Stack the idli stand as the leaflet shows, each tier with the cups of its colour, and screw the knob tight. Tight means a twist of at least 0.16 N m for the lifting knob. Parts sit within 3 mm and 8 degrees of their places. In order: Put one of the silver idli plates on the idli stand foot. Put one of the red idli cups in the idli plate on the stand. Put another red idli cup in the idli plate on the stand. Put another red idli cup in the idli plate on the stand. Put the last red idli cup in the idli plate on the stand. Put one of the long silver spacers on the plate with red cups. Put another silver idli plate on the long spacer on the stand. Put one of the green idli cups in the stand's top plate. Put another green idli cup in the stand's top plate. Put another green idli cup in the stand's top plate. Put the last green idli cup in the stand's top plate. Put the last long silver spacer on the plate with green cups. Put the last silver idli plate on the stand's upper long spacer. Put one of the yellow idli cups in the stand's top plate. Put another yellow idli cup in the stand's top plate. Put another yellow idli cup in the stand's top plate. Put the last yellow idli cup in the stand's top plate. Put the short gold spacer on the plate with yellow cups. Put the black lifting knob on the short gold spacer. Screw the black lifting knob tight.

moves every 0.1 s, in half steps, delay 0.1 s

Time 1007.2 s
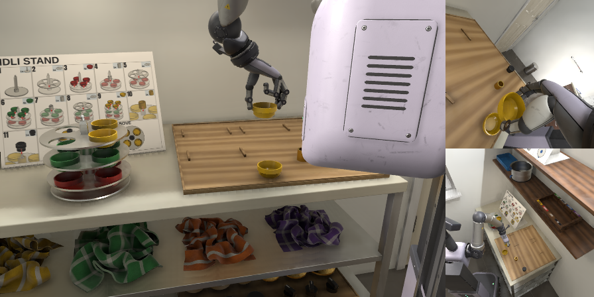C521 R522553460501600501597499524055t513505604i520572605m505572606r492535550e524449417

R313454485498444502500e470514488
R313458485498442502500i500498500m500498500e468518506
R313460485500440502500r500500501
R313462485500438502500
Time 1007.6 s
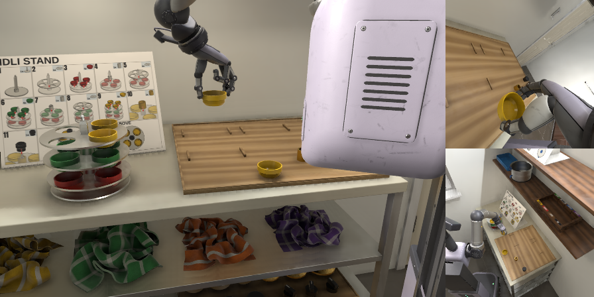C521 R492545459501600500585499553055t513505604i520572605m505572606r492535550e519451413

R313466483500438502500
R312472481500436502500i500497500e433550496
R312478481500436502500e427560495
R311488483500434502500e423572496
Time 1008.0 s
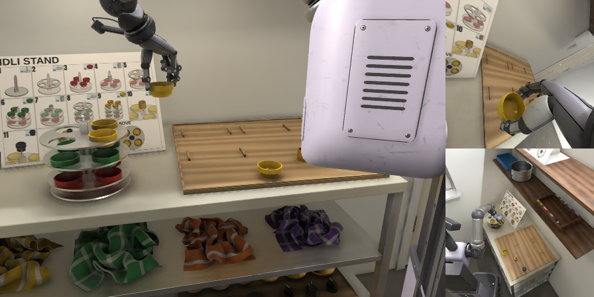C521 R462540456501600500561499579055t513505604i520572605m505572606r492535551e510457414

R312496481500432502500t499505500e422586500
R314512482500430502500e420604502
R320530483499432504500e420626502
R342556485499440504500
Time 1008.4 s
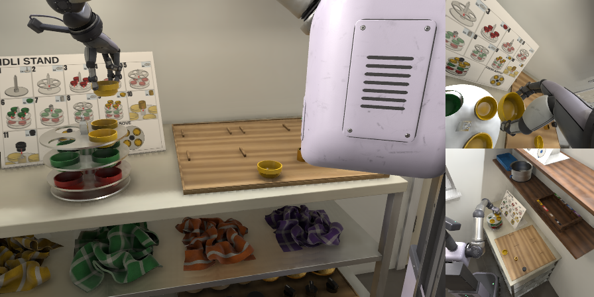C521 R432540453502600500528500596055t512505604i520572605m505572606r492535551e497470414

R380582489501454504500
R422586492502468502500
R462562496
hold
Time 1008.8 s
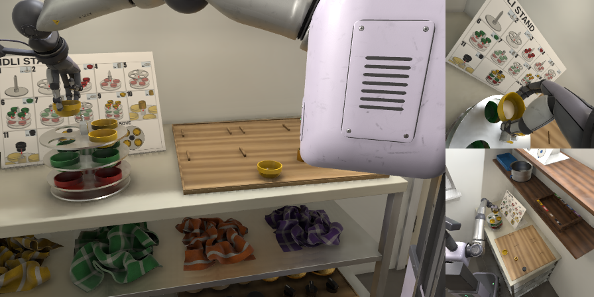C521 R413552452501600500504500600055t512505604i520572605m505572606r492535551e487492414

Rt501505500
hold
hold
hold
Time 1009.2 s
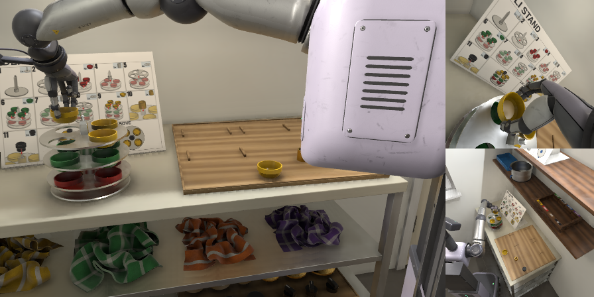C521 R412554452500600500502500600055t512505604i520572605m505572606r492535551e486496414

hold
hold
Rt501504500i499498500m500498499
R500498498
hold
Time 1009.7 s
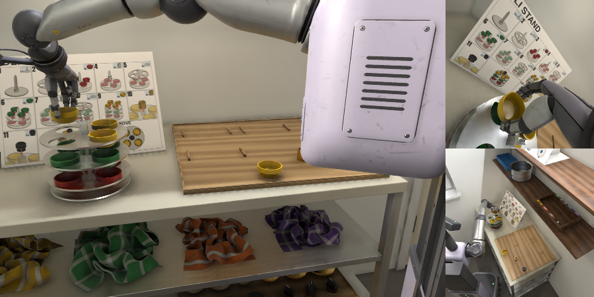C521 R412554452500600500502500600055t513505604i520572605m505572606r492535551e486496414

Rt500505500
Rt500506500i500497500
hold
Rt500505500
R502496498
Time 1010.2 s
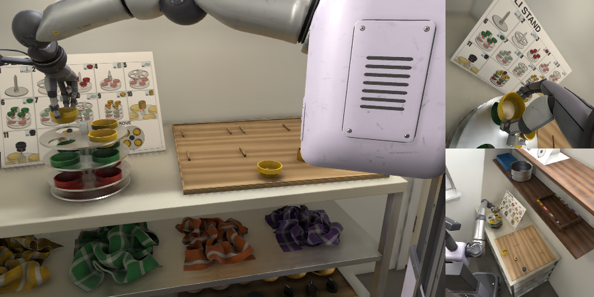C521 R412554452500600500502500600055t513505604i520572605m505572605r492535551e485496414

Rt500504500i500498500
R505496497
hold
hold
hold
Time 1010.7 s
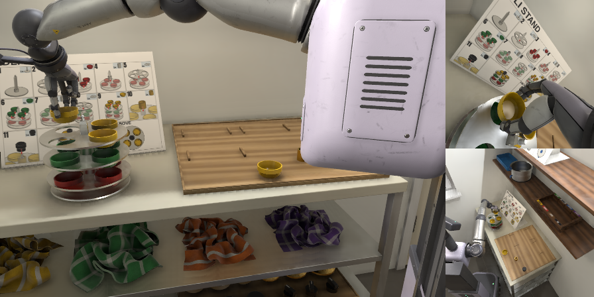C521 R412554452500600500502500600055t513505604i520572605m505572605r492535551e486496414

R500498498r500499501
R500500498
R502516498500500502500
R504534499499500504500
R504546499
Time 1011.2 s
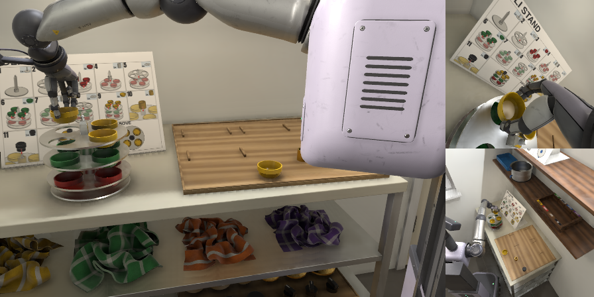C521 R412554452500600500502500600055t513505604i520572605m505572605r492534552e486496414

R502544500
R502532498
hold
hold
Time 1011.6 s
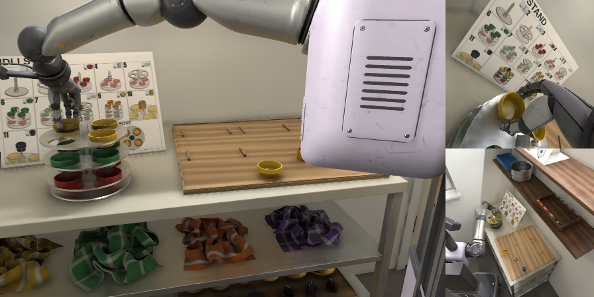C521 R412562452499600500502500600055t513505604i520572605m505572605r492534552e485498414

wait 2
R500496498t499502500i500499500m500499500
Rt500501500i500499500m500499500
R500494498t500499500i500501500m500501500
R502488498t500497500i500503500m500503500
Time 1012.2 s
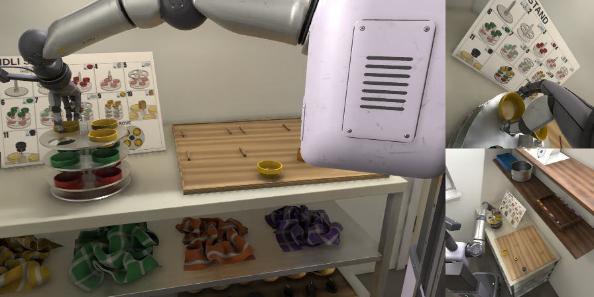C521 R412562452499600500502500600056t513504604i520572605m505572605r492534552e485498415

R502460498t500496500i500504500m500504500
R509430498502502500500t500495500i500506500m500507500r500500501
R542422496502512500500i500505500m500505500r500500502e526408495
R582434497500524500500r500500502e542378493
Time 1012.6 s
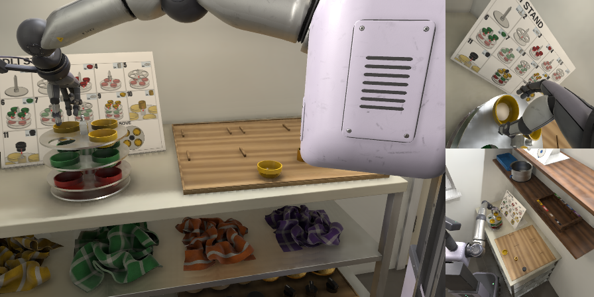C521 R413556452498600500502500600066t512499604i520578605m505578605r492534553e486495415

R629460496500536500500r500500502
R660484497500546500500
R677504496500552498500r500500501
R682516497498556498500t500501500e562412486
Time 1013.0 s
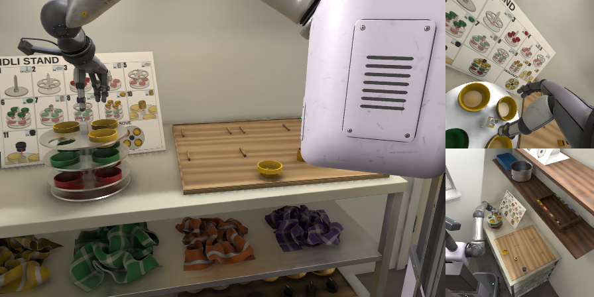C521 R432550452498600501521500598069t513498604i520579605m505580605r492534555e494475413

R685522496498556498500e558428486
R684526498498556498500e554438485
R683530495500556498500
R682534497500556498500
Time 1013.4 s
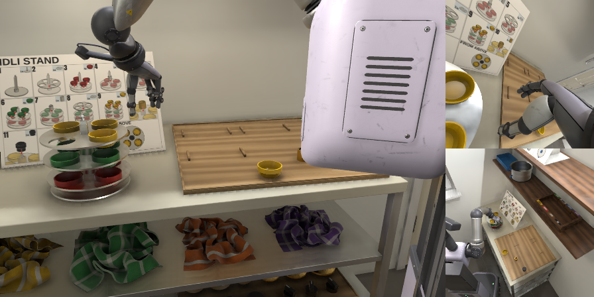C521 R461553452498600500549501587068t513499604i520579605m505580605r492534555e504462411

R680536497500558498500e536468501
R680540499498558498500e531476507
R678544498498558498500e522486511
R676550500498556498500e514496519
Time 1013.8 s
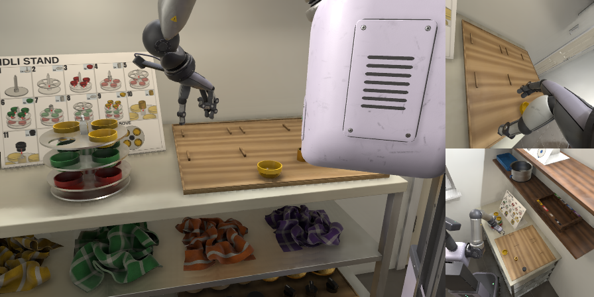C521 R490560452499600501574501567068t513499604i520579605m505580605r492534555e510456411

R672558499498554498500e502508531
R668566498498554498500e487522540
R644574497498546498500e469540549
R613580499500538498500e463556560
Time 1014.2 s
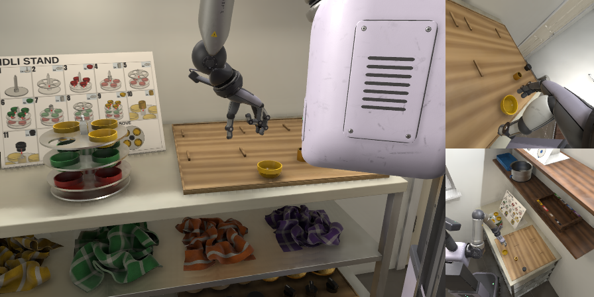C521 R517569452499600500591501542068t513499604i520579605m505580605r492534555e511456415

R572564499e471548553
R537538498500512498500e484532536
hold
hold
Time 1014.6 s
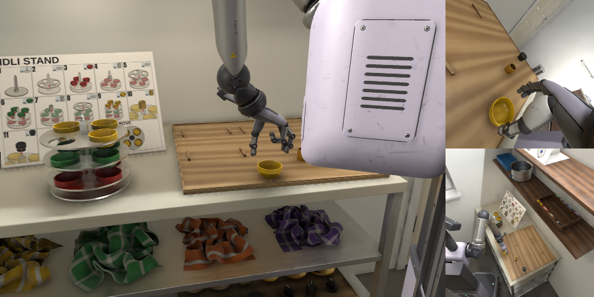C521 R529579452500600500596500530068t513499604i520579605m505580605r492534555e507463423

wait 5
R498500498
hold
hold
hold
R500518498
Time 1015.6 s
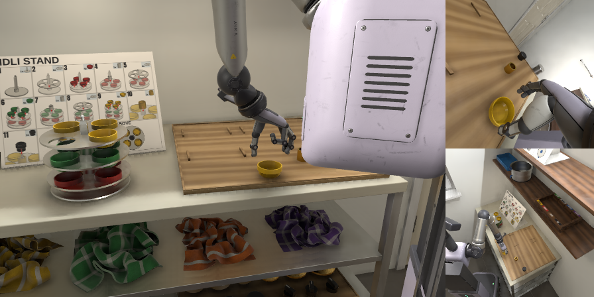C521 R529579452500600500596500529068t513499604i520579605m505580605r492534555e506464424

R498534498
R498548500
R498548500
R500534498
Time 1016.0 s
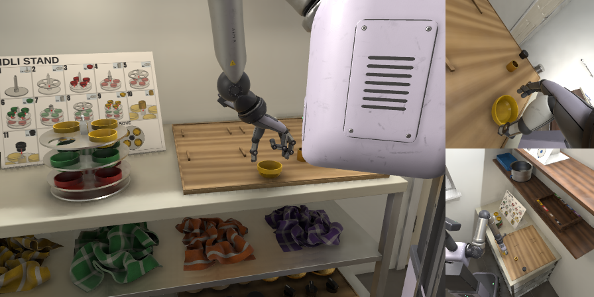C521 R529584452500600500596500529068t513499604i520579605m505580605r492534555e503468425

hold
hold
hold
hold
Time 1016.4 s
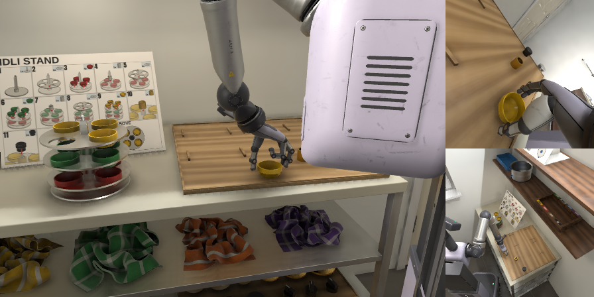C521 R529588452500600500596500529068t513499604i520579605m505580605r492534555e501472426

R500500498t500506500i500496500m500495500
hold
Rt500506500i500496500m500495500
R500500498t500501500i500499500m500499500
Rt500509500i499496500m500496500r500500499
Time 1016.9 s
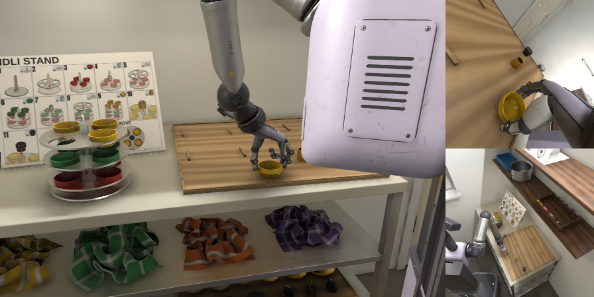C521 R529588452500600500596500529058t513505604i520575605m505575605r492534555e500473426

Rt501520499i499491500m500491499r500500498
R500496498t502527496i499487500m500487498r500500497
R500490498t501520497i499490499m500489498
R500474498t501516498i500491500m500491499r500500498
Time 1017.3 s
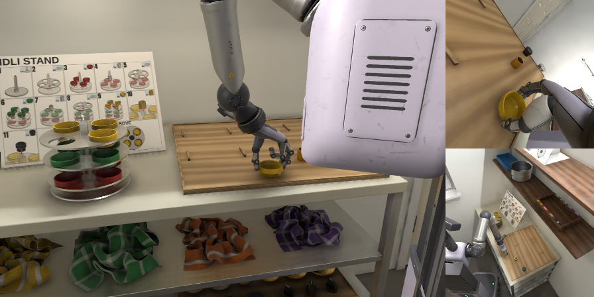C521 R529588452500600500596500529052t513509605i520574606m505573605r492534553e500473426

R500454498t500511499i500494500m500493499r500500498
R500438498t500508500i500496500m500495500r500500498
R500434498t500506500i499497500m500496500r500500498e547440481
R501450496t500504500m500497500r500501498
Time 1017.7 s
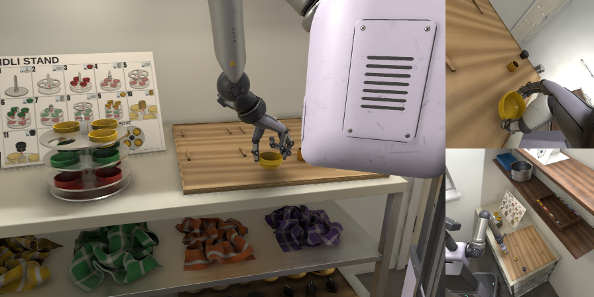C521 R529581452500600500596500529054t513507605i520573605m505573605r492534550e504467425

Rt500504500i500498500r500501499
Rt500505500r500501500
Rt500507500i500497500m500496500
Rt500509499i500496500
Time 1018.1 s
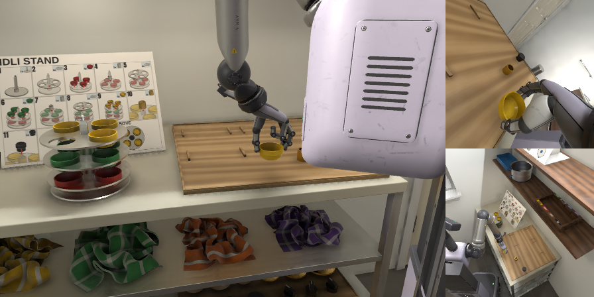C521 R529577452500600500596500529054t513507605i520573605m505573605r492535549e509462423

Rm500495499r500500499
R486480497502492500500
R461446492502478500500t500506500i499497500m500497499
R422416484500454500500t500504500i499498500r500500501
